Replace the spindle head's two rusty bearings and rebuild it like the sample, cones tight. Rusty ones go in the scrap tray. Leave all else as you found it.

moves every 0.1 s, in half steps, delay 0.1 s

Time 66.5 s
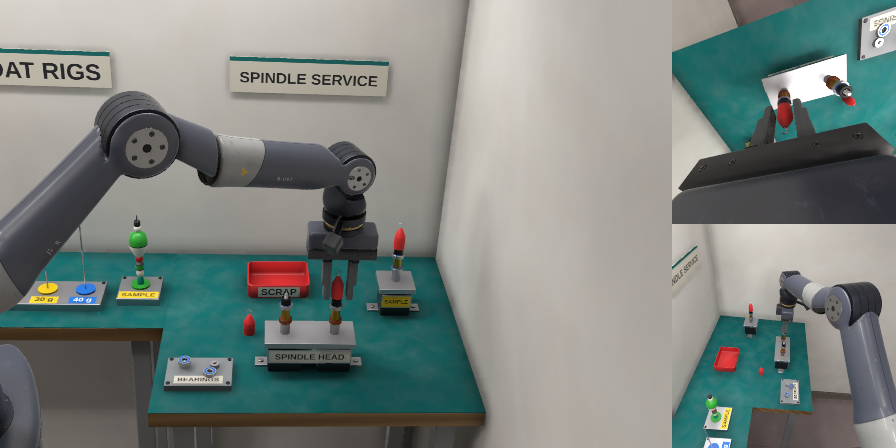C528 R512693548499600499400499501027e439610512

R499498497498608499500
R498498499498600499500
R498500499500562500500
R497498498500522500500
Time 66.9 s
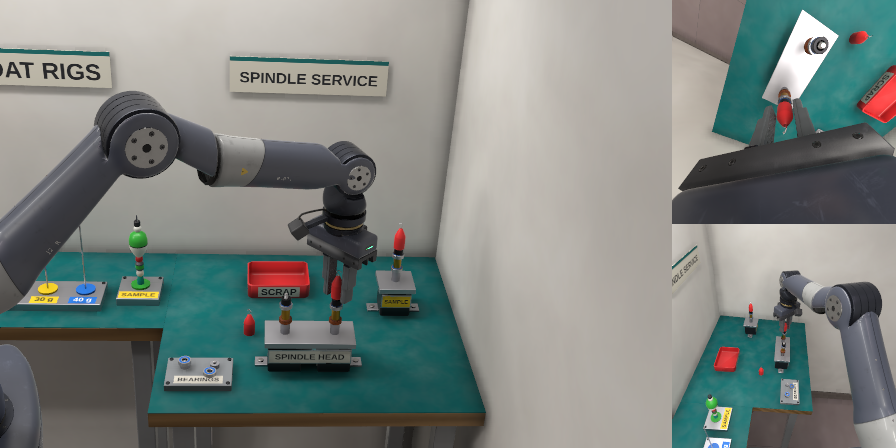C528 R512693548500600500430500572027e439610512

R499498497
R499498497500500500473
hold
R498498499
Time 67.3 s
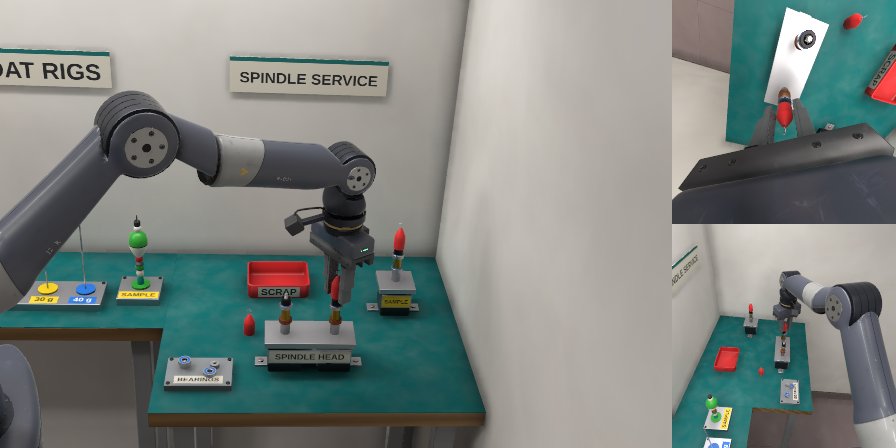C528 R511693548499600500438500578024e439610512

hold
hold
hold
R499496497501454498500
R499496497501406498500
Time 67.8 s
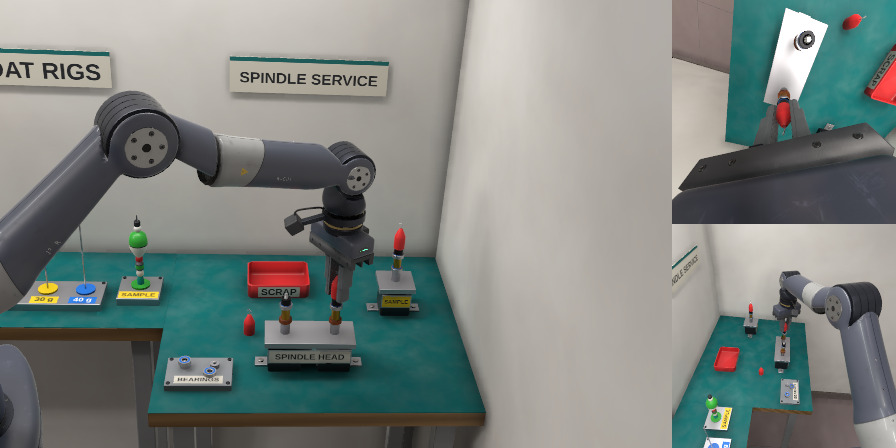C528 R511693548499600500438500578019e439610512

R499494497503388499500
R499492497503390499500
R499492497502392501500
R499492497502390501500
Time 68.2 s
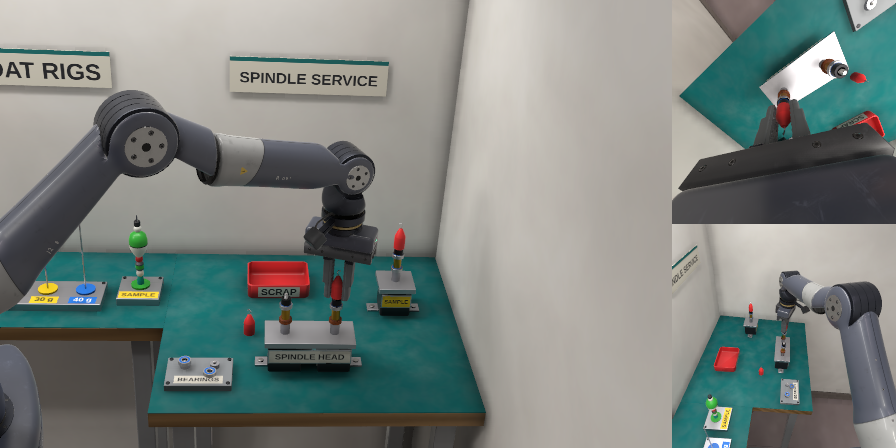C528 R511693548500600499401500514019e439610512

R499492497502390501500
R499492497502390501500
R499492497503388502500
R499492497502392504500
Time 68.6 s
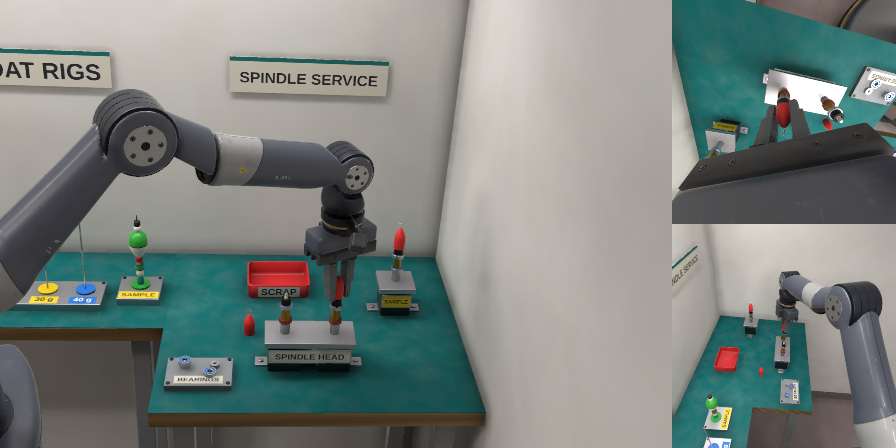C528 R511693548501600499430500429019e439610512

R499492497501390503500
R499492497502390501500
R499492497502390501500
R499492497502390501500
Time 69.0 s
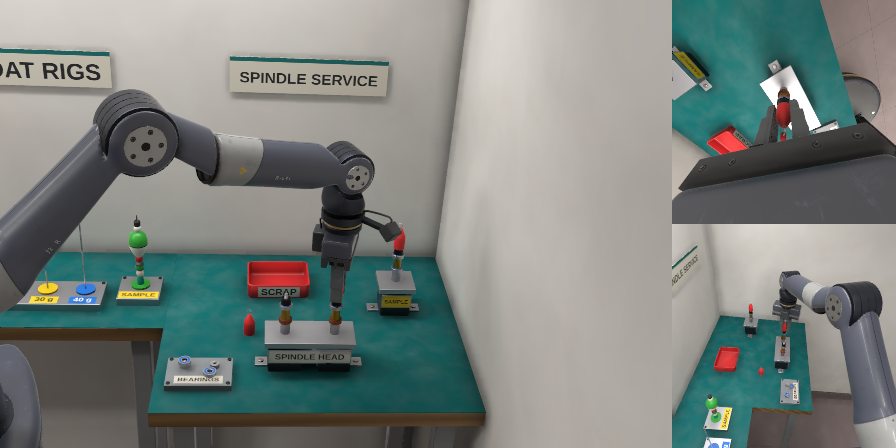C528 R511693548500600500496500400019e439610512

R499492497502390501500
R499492497502390501500
R499492497501390503500
R499492497501390503500
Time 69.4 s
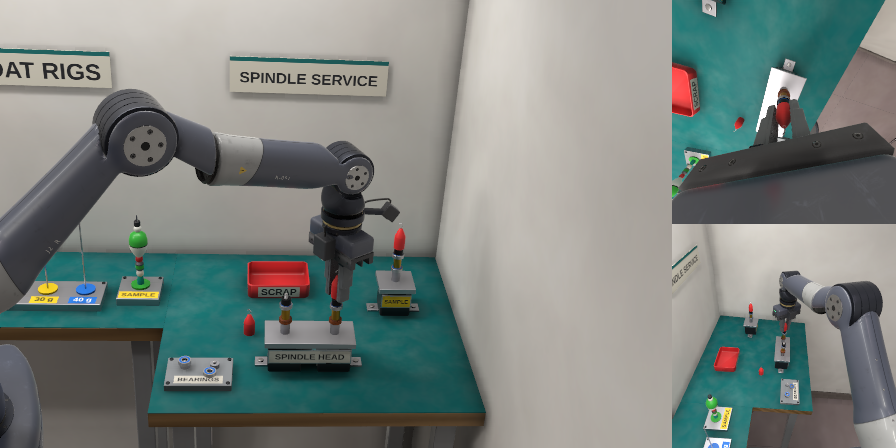C528 R511693548500600500571499429019e439610512

R499492497502390501500
R499492497502390501500
R499492497501390503500
R499492497501388503500
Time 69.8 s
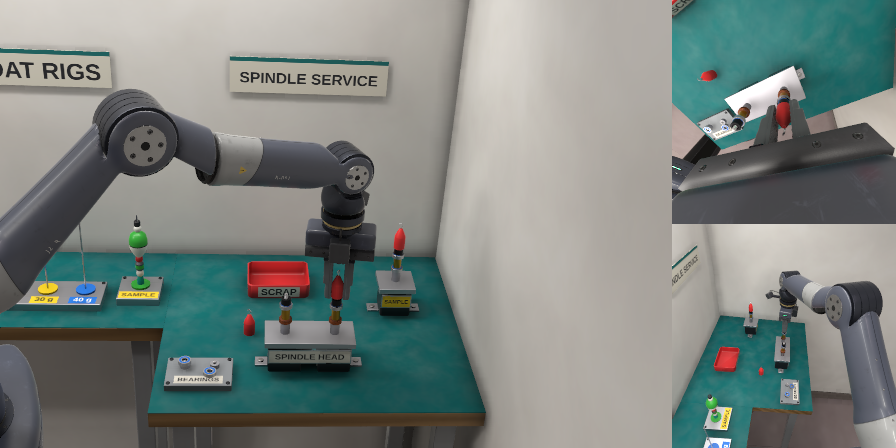C528 R511693548500600500600500504019e439610512

R499492497502390501500
R499492497502390501500
R499492497501390503500
R499492497501390503500
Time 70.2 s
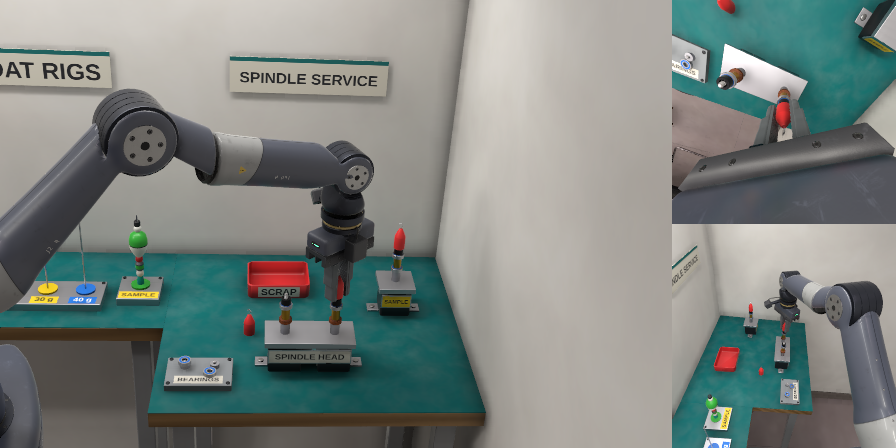C528 R511693548501600500563500577019e439610512

R499492497502390501500
R499492497502396501500
R499492497502436501500
R499492497502476501500
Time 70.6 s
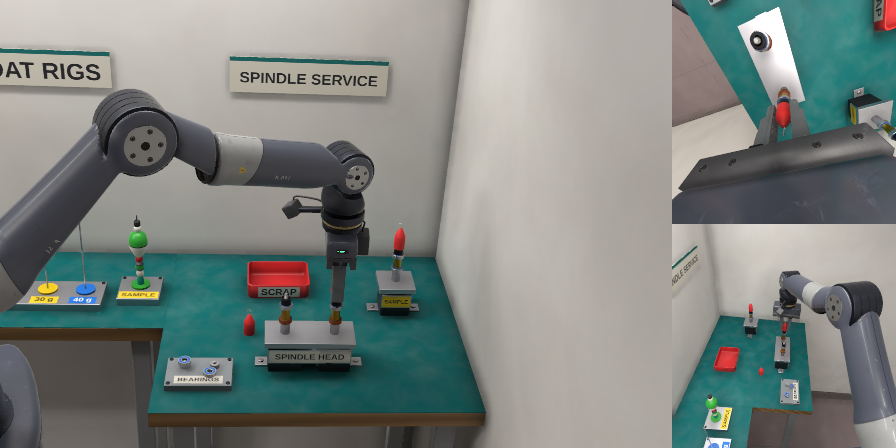C528 R511693548500600500488500599019e439610512

hold
hold
R499496497500518500510
R499498497500538500509
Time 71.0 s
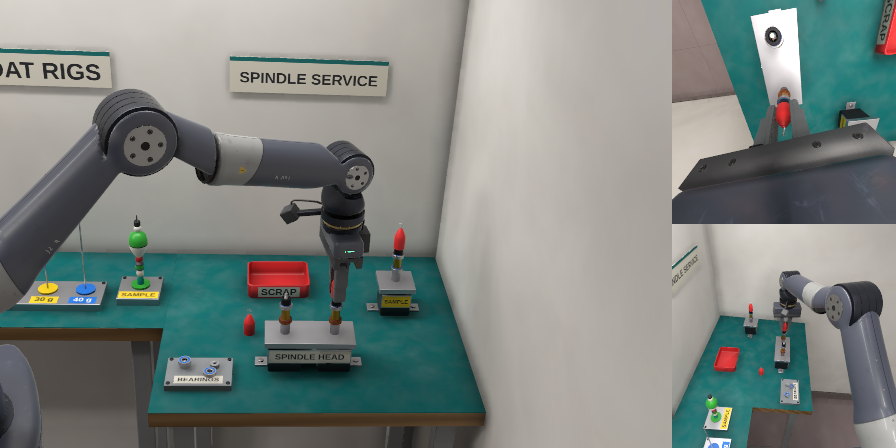C528 R511693548500600500477500597019e439610512

R499498497501568503500
R498502499501594503500
R498500499500604500500
R498498499498606499500
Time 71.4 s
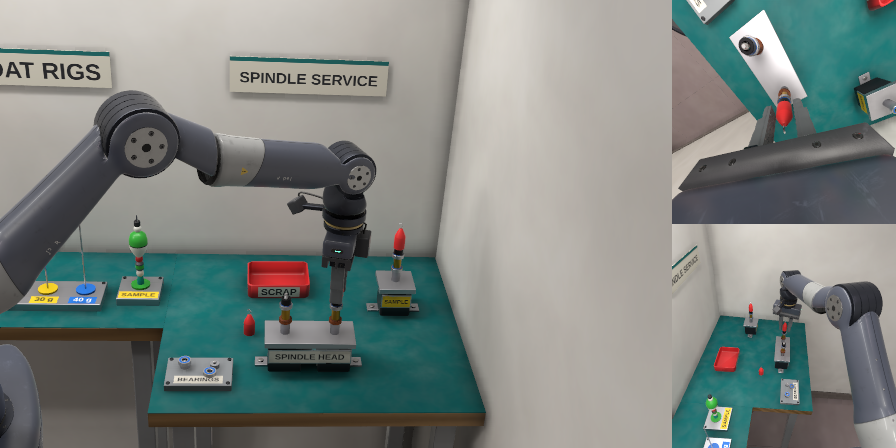C528 R512693548499600500525500597028e439610512

R498498499498606499500
R498500499500608500500
R498498499500608500500
R499498497498608499500
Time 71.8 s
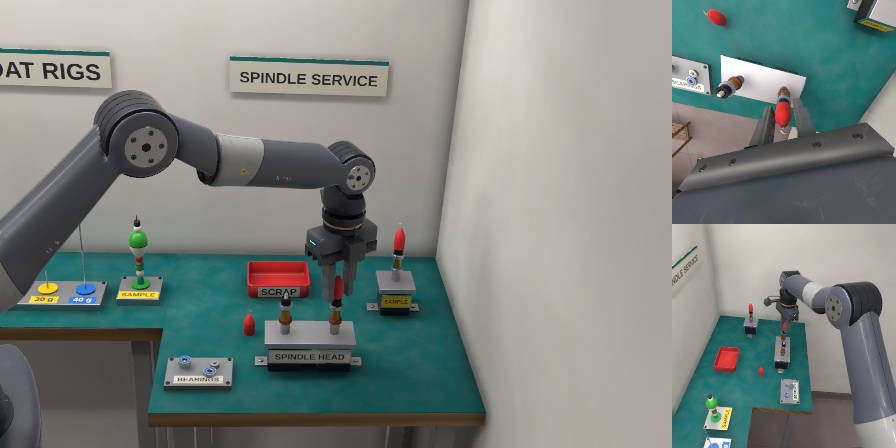C528 R511693548500600500587500549028e439610512

R499498497498608499500
R497498498500608500500
R498498499500606500500
R498498499500606500500
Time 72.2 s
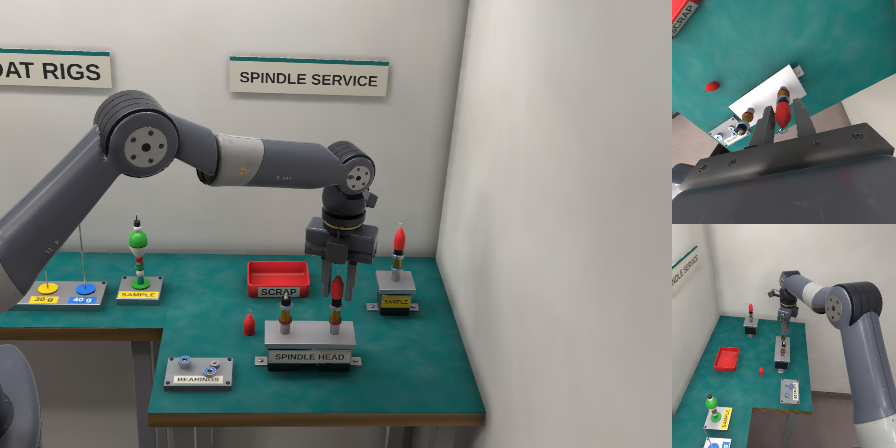C528 R511693548500600500595500469028e439610512

R498498499500608500500
R499498497498608499500
R499498497498606499500
R498498499500606500500
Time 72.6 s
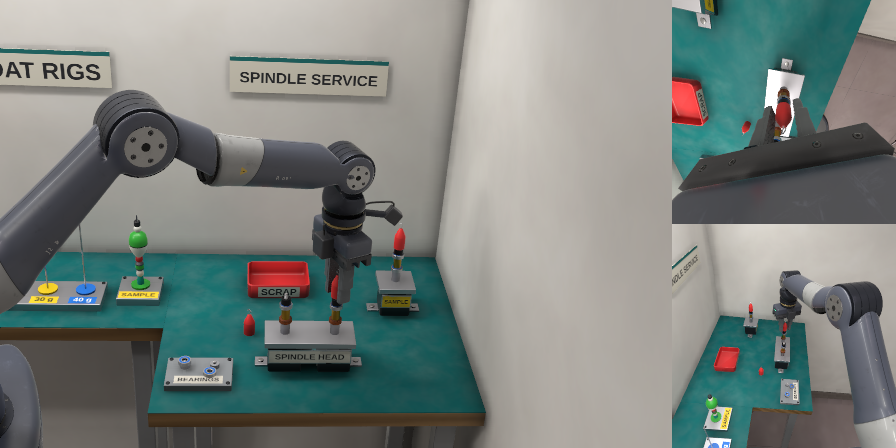C528 R512693548500600500543500410028e439610512

R498498499500608500500
R499498497500608500500
R498498499500608500500
R498498499498608499500
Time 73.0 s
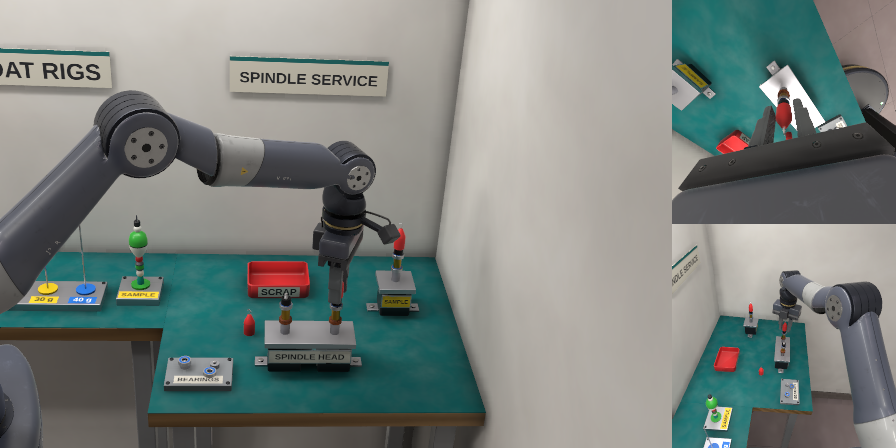C528 R512693548500600500465500406028e439610512

R498498499498608499500
R498498499500608500500
R499498497500608500500
R499498497498608499500
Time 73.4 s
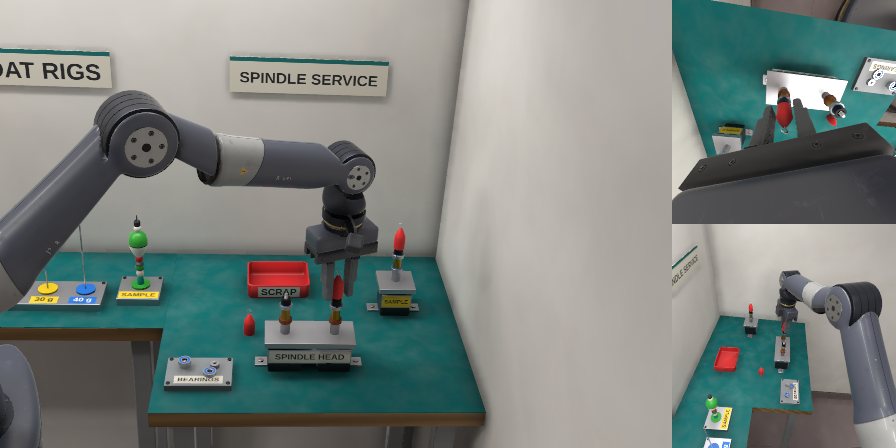C528 R511693548499600500408500462028e439610512

R498498499498608499500
R498498499498608499500
R499498497500608500500
R497500498500600500500
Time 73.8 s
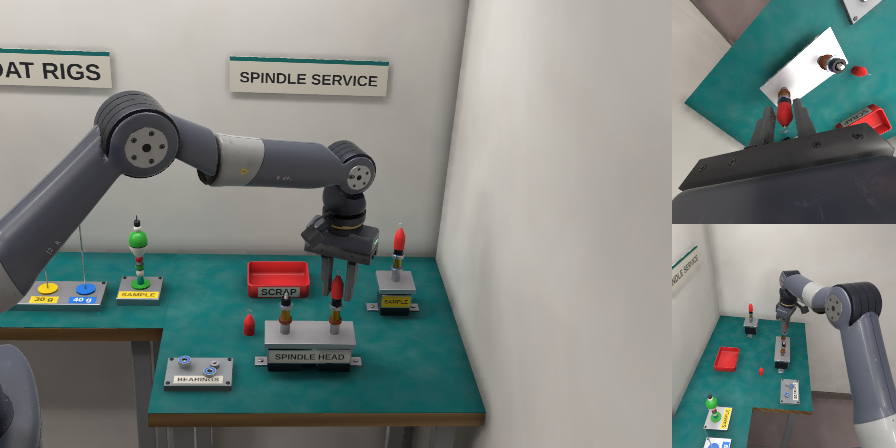C528 R512692548500600500409500541028e439610512

R497498498500564500500
R498498499
hold
R499498497498500499472
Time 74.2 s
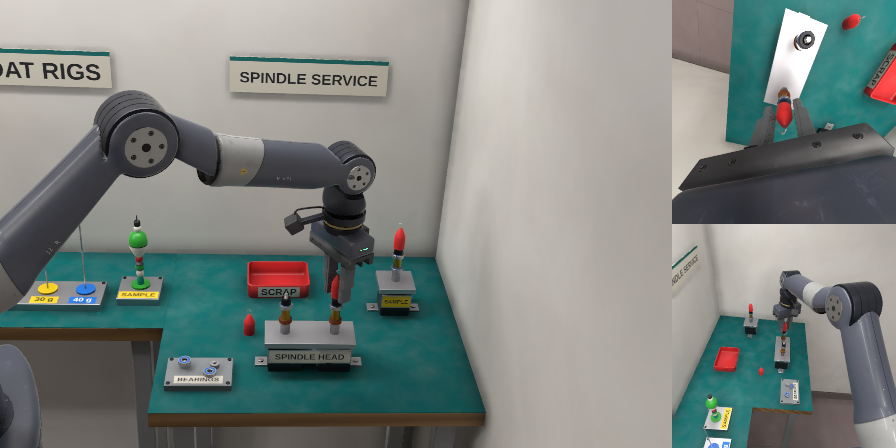C528 R511693548499600500438499579028e439610512

hold
R498498499
hold
hold
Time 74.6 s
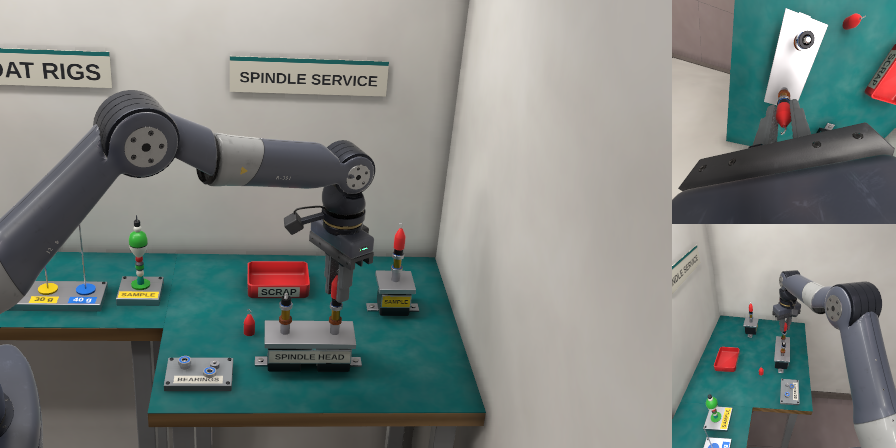C528 R511693548500600499438500579019e439610512

hold
R499498497503456499500
R499496497503410499500
R499494497502394501500
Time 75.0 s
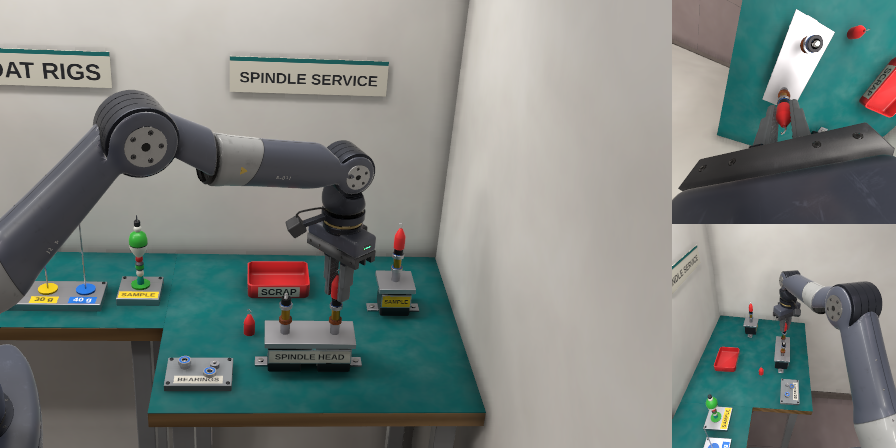C528 R511693548500600499423500563019e439610512

R499494497502394501500
R499492497502394501500
R499492497502394501500
R499492497503394502500
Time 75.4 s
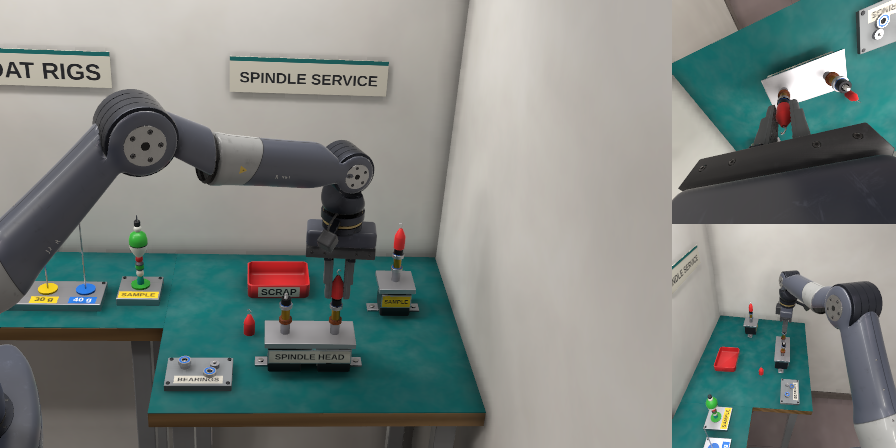C528 R511693548501600499401500489019e439610512

R499492497502394504500
R499492497501394503500
R499492497502394501500
R499492497501394503500
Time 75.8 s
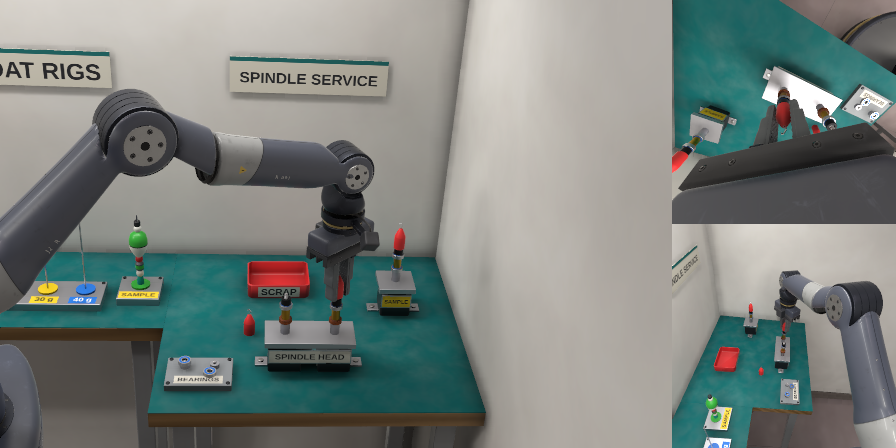C528 R511692548501600500447500415019e439609512

R499492497501394503500
R499492497502394501500
R499492497502394501500
R499492497502396501500
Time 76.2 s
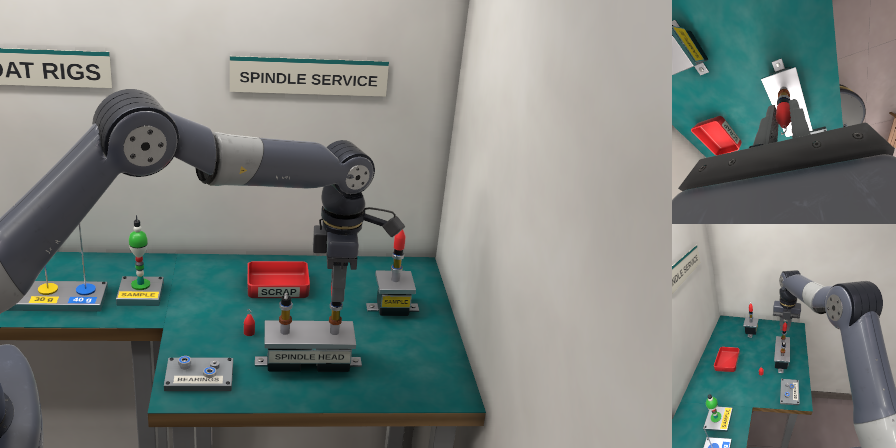C528 R511692548500600500514500401019e439610512

R499492497502394501500
R499492497502394501500
R499492497502394501500
R499492497502396501500
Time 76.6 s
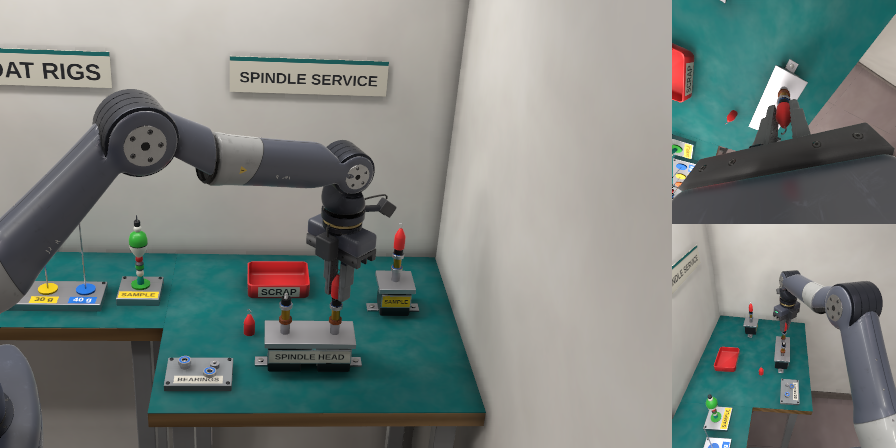C528 R511692548500600500581500441019e439610512

R499492497502394501500
R499494497501394503500
R499500497500402500500
R498500499500438500500
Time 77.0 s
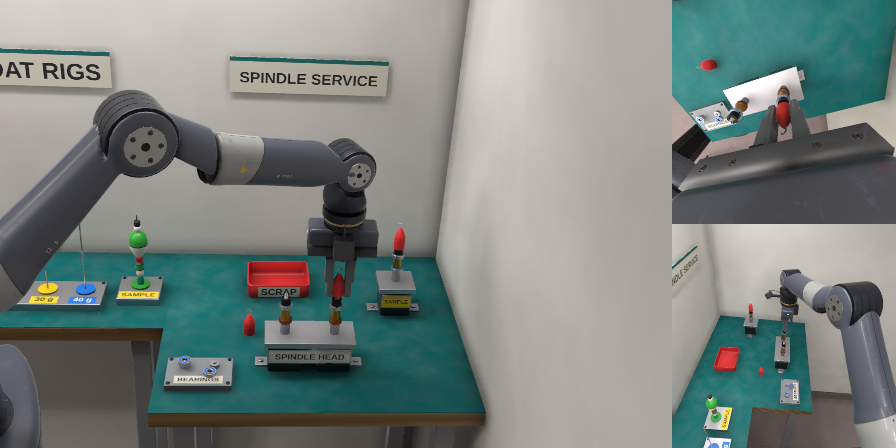C528 R512691548499600500599501516019e439610512

R497500498500478500500
hold
hold
R499490497
R497478498500502500500
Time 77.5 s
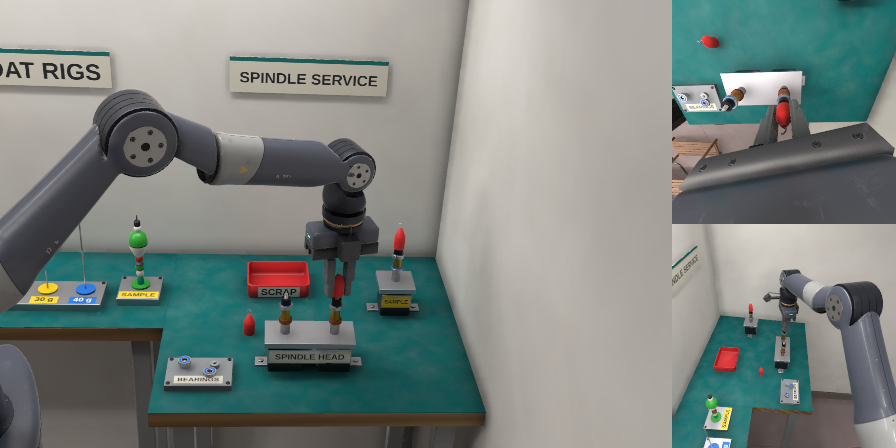C528 R511692548500600500594501533019e439610512

R488470500500510500500
R479472504500522500500
R464486506500530500500
R453498508500534500500
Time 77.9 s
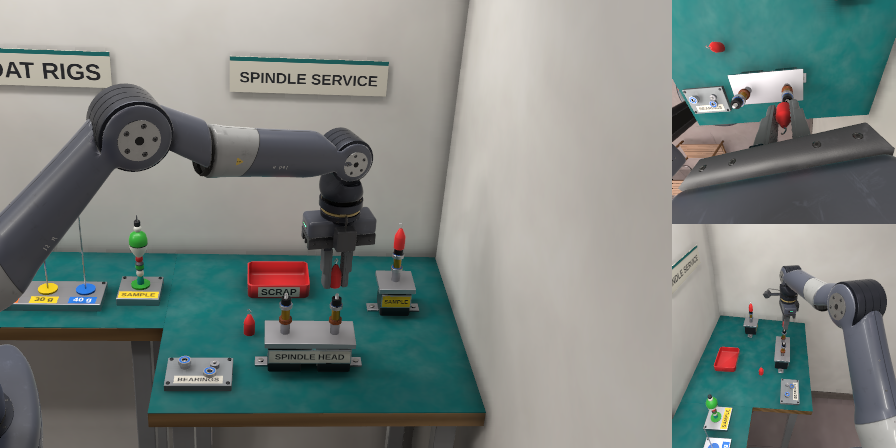C528 R509687548500600500597500525019e437607511

R444506510500536500500
R440508510500536500500
R438508509500534500500
R440508510500534500500
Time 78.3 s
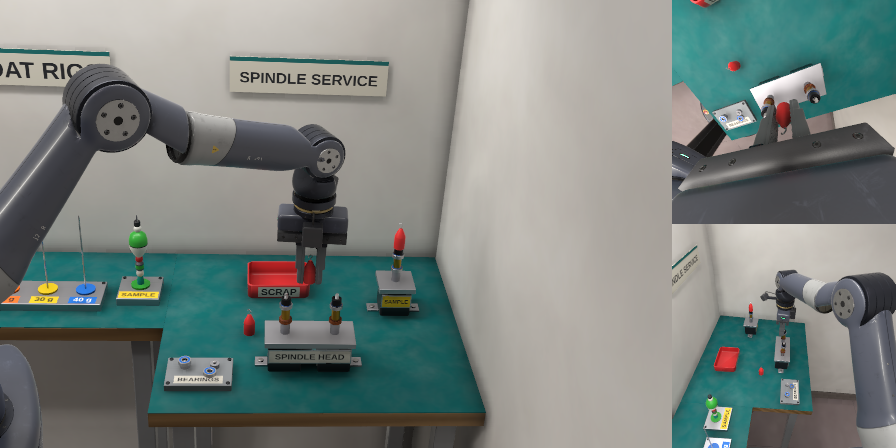C528 R498688551500600500600500499019e429600511

R444510510500536500500
R450512509500536500500
R454514507500534500500
R456516506500534500500
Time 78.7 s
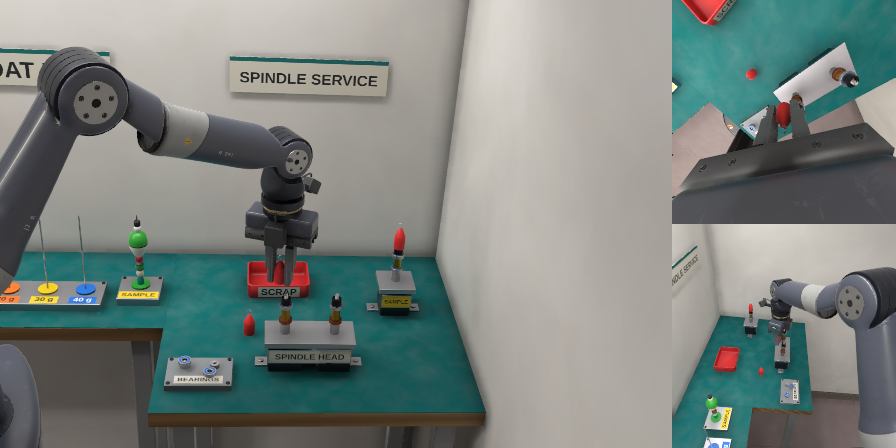C528 R486691553500600500596500472019e422596511

R459520505499536502500
R464520506500536500500
R466524505500536500500
R467530503500536500500
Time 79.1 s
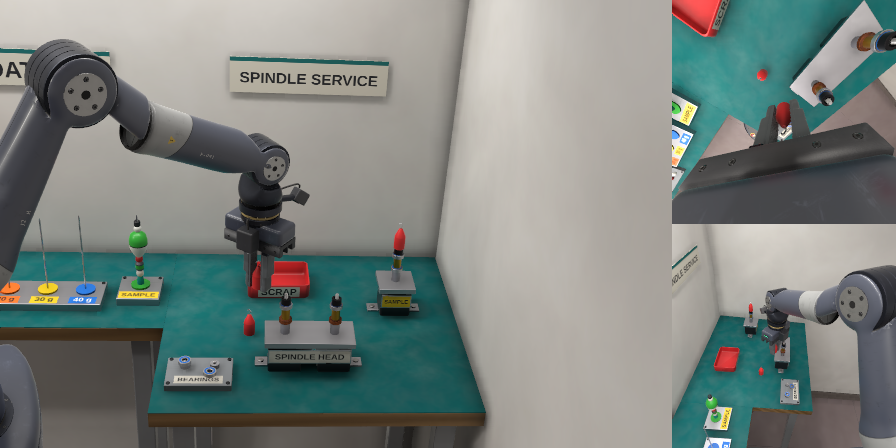C528 R476696555500600500583500445019e418593513

R466538505500534500500
R466542505500534500500
R473548502500536500500
R477550503500536500500
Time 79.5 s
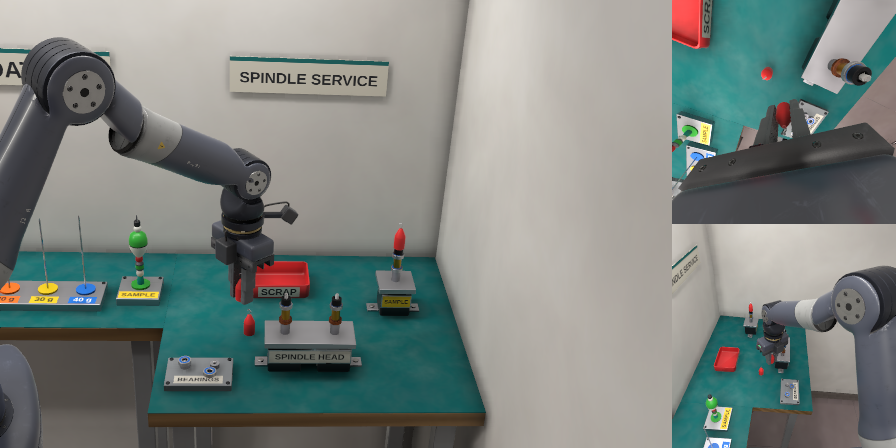C528 R470703557500600499568500427019e418594515

R483554501500536500500
R488554500501534498500
R491554499501534498500
R494550499500530500500
